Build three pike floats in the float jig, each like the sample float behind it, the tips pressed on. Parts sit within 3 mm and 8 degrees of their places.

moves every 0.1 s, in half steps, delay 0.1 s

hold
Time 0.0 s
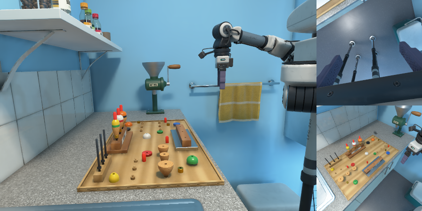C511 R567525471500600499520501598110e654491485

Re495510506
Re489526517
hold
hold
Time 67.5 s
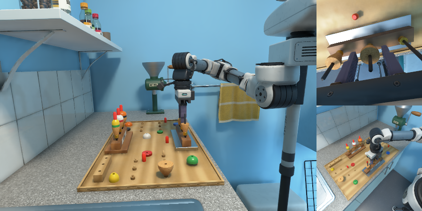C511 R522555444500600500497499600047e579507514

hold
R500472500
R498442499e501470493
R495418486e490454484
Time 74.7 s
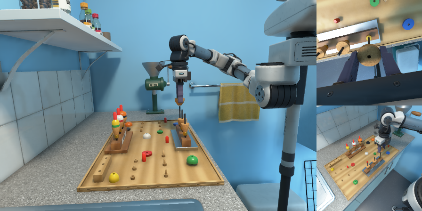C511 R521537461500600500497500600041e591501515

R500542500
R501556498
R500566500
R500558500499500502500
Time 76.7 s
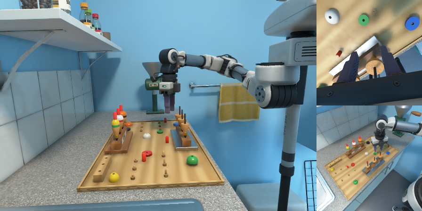C511 R509550466500600500548500588042e586502514

R469516511500538500500
R470520512499540502500
R470532512499540502500
R470542512500536500500
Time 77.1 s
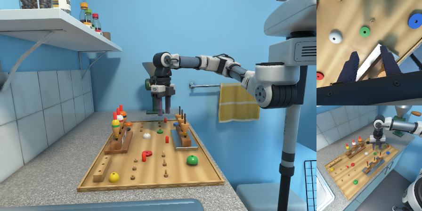C511 R503553468500600500568500573042e583501513

R477552507500526500500
R486554505500518500500
R496536502
R499514502
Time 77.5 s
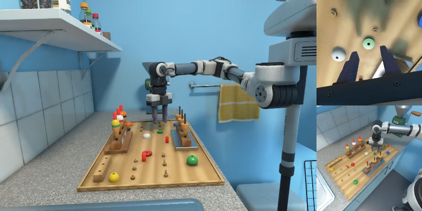C511 R499564470501600500580500560042e579505513

hold
hold
R498522499
R498544499
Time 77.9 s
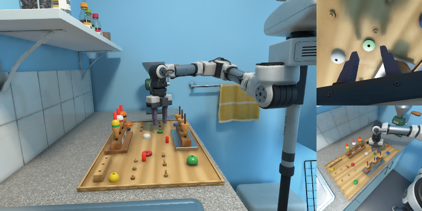C511 R499565470500600500580500560042e579506514

R500550500
R500540500
R500522500
hold
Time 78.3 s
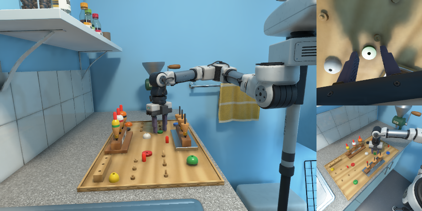C511 R499574470500600500580500560042e579510514

hold
R500500500500500500478
hold
hold
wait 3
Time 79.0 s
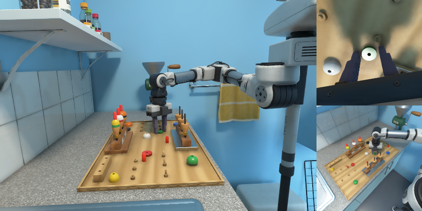C511 R499574470500600500580500560029e579510514

hold
hold
R502472497502498501500
R505442491502494501490
R513422474500484500500
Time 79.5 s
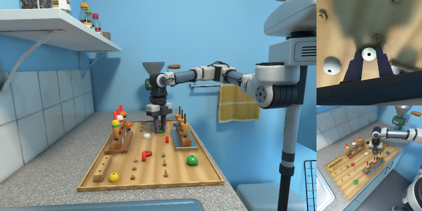C511 R499572470500600500580500560026e579509514

R519424459500474500500
R524436447500466500500
R526450444500464500500
R528458441498464499500
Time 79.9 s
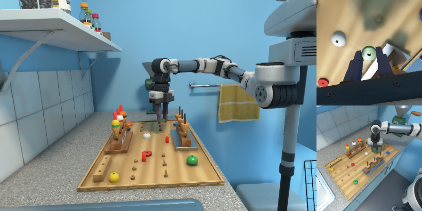C511 R503556461499600500566500575026e579501512

R527460443500464497500
R526460441501462498500
R526460441500462500500
R527462443500464500500
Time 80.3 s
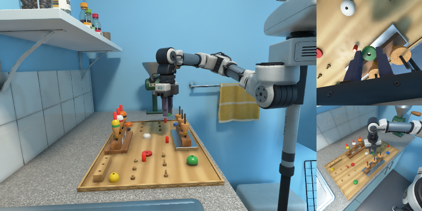C511 R509547448500600500544500590026e575498510

R527462443500464500500
R526460441500464500500
R526462441498464499500e472480481
R527466443498464499500
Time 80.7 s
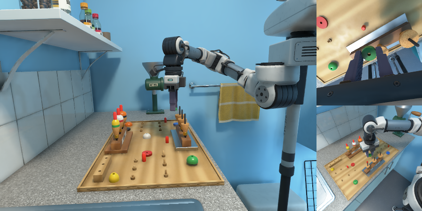C511 R514539436499600500520500598026e570495507

R525476446500466500500
R518500461500474500500
R510522477500484500500
R503522490
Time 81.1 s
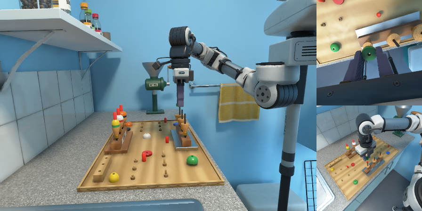C511 R519536427500600500498500600026e565494504

hold
hold
hold
R513508500
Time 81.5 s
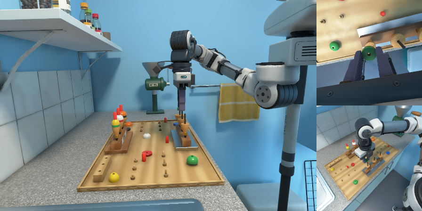C511 R519538426500600500497500600026e564495504

R524514501
R520518500
R510520500
R503532500
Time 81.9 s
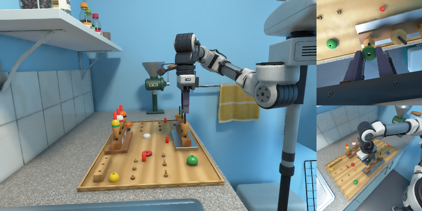C511 R522542426499600500497500600026e566496506

R500540500
R500542500
R500536500500500500514
R502524501
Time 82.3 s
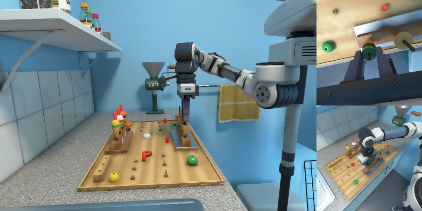C511 R523550426500600500497500600026e565500507

R500508500
hold
hold
hold
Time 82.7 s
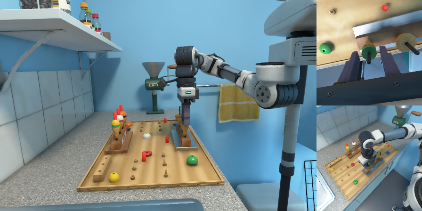C511 R523551426500600500497500600040e565500507

hold
hold
R496478499500498500500
R488458496500496500500e496478489
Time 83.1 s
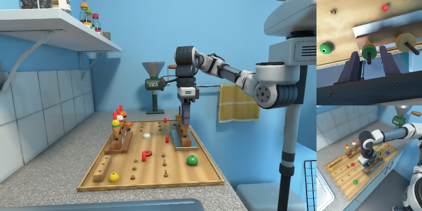C511 R522550426500600500497500600040e565500507

R471462488500492500500
R454486481500486500509
R436516475500482500500
R427540470500480500500
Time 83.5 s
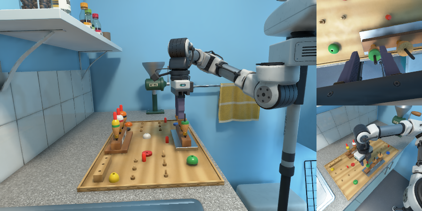C511 R514546423500600500488500599040e558498502

R423552468500478500500
R422556467500476500500
R422556470500478500500
R427554470499478502500
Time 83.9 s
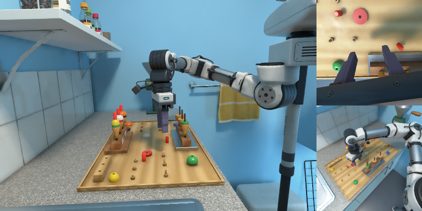C511 R500556417501600500474500597049e547503496

R439544475499482502500
R454532481499486502500
R475518490
hold
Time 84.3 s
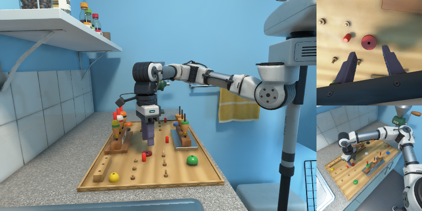C511 R488564412500600500463500593049e538509489

hold
hold
R499522502
R497544500
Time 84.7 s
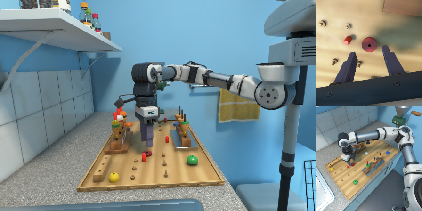C511 R488564412500600500463500593049e538510489

R499550502
R500538500
R500522500
hold
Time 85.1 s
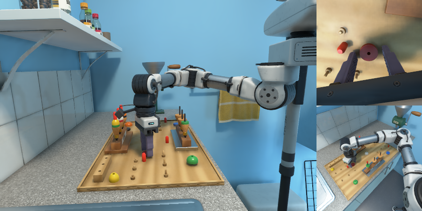C511 R488573412500600500463500593049e537514490

R500500500
R500500500500500500478
hold
R500500500
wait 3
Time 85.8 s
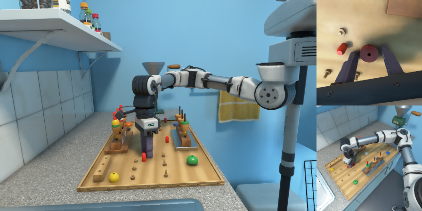C511 R488574412500600500463500593039e537514490

hold
hold
R500500500500500500491
hold
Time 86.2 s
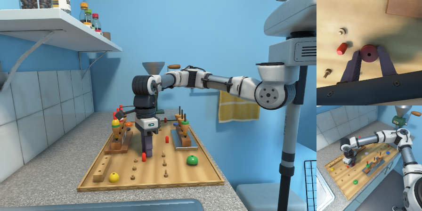C511 R488574412500600500463500593033e537514490

hold
R507470508500502500500
R516442518502506501500
R536426538502512501500
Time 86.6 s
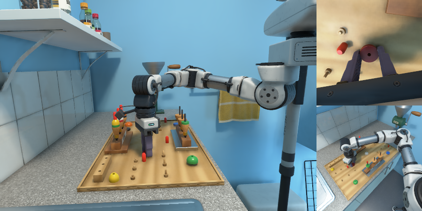C511 R488572413500600500463500593032e537513490

R554428555501518498500
R562430567498520499500
R565432569500522500500
R565432569501522498500
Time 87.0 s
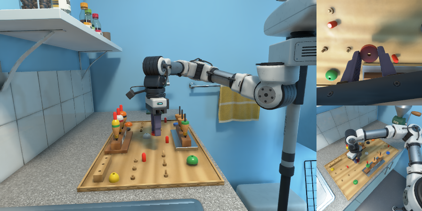C511 R499555425499600500476500597032e554504501

R565434569501522498500
R562436567500522497500
R559442561500520497500e585478531
R544462545501514498500e564482519
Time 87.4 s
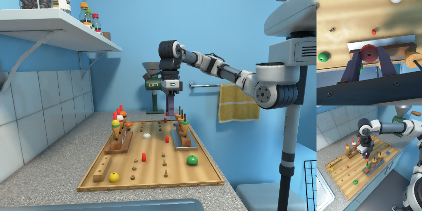C511 R512542438500600500491500600032e571499509

R527486527500510500500
R513500513
R503500505
hold
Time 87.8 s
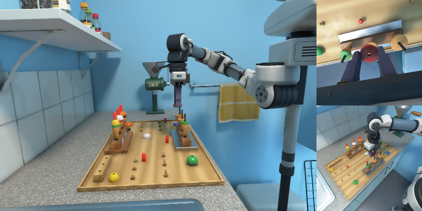C511 R517538443500600500497500600032e577498511

hold
R514506501
R526512503
R524518501
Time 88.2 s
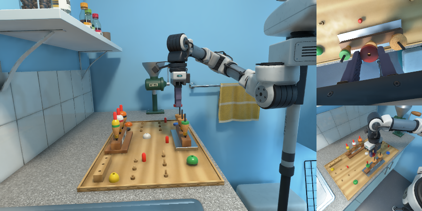C511 R519539444500600500497500600032e579499511

R512522501
R503532500
R501540498
R501542498
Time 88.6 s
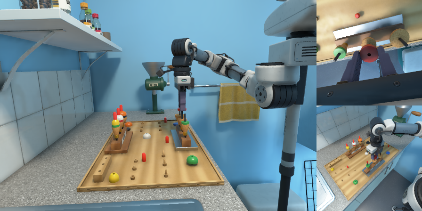C511 R521543444500600500497500600032e580501512

R500538500500500500515
R500524500
R500510500
hold
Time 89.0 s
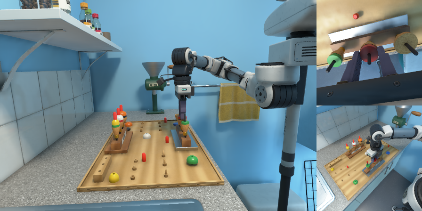C511 R521551444500600500497500600032e580505513

hold
hold
hold
hold
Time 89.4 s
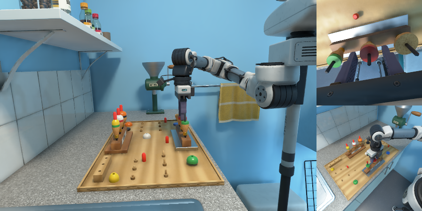C511 R521551444500600500497500600047e580505513

hold
R491476505
R479456514500504500500
R455466528500508500500e492478491
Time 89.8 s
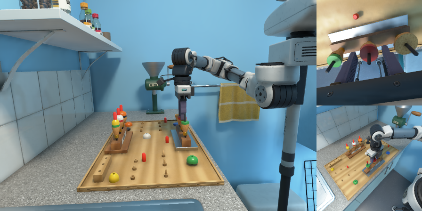C511 R521550444500600500497500600047e580504513

R433496544500510500509e483492492
R415518553500512500500e474510495
R409528558500514500500
R408532560500516500500
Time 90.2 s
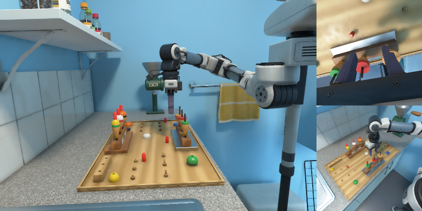C511 R508547452500600500504500600047e576503512

R408532560502516501500
R406532558502514501500
R406532558502514501500
R406534558500514500500
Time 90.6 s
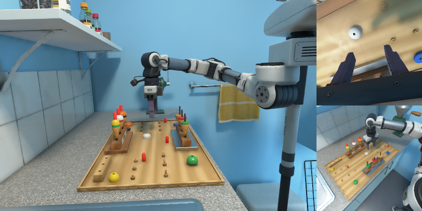C511 R490553464500600500514500599056e568507510

R406534558500516503500
R406534558500516503500
R410532557502514501500
R423526549502512501500
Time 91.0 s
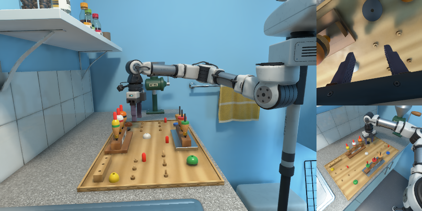C511 R468560478500600500526500596056e554512503

R440520537502508501500
R467512520
R487506507500502500500
hold
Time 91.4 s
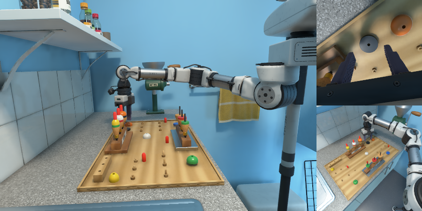C511 R458564484500600500531500595056e548514499

hold
R501524498
R501544498
R501552498
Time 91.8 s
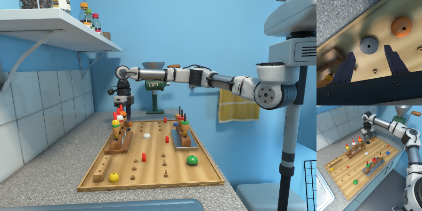C511 R458567484501600500531500595056e548516500

R500540500
R500522500
hold
R500500500
